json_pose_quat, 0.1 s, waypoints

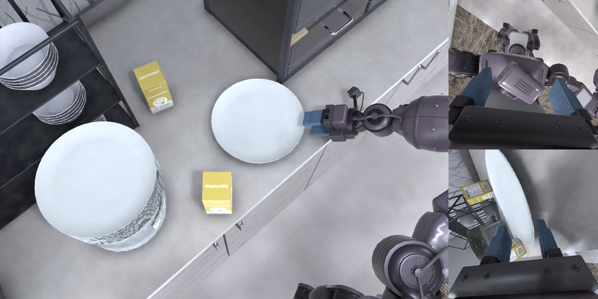R 436 -535 50, 84 18 -51, -50 -9 -86, 44. L 318 -16 524, 0 0 -100, 0 -100 0, 94. Camera 406 -30 1067, 19 -31 -93, -90 -43 -4
{"right": {"position": [0.436, -0.535, 0.050], "rotation": [0.387, -0.670, 0.552, -0.310], "gripper": 0.044}, "left": {"position": [0.318, -0.016, 0.524], "rotation": [0.000, 1.000, 0.000, 0.001], "gripper": 0.094}}

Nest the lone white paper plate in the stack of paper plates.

{"right": {"position": [0.456, -0.529, 0.039], "rotation": [0.388, -0.675, 0.548, -0.305]}}
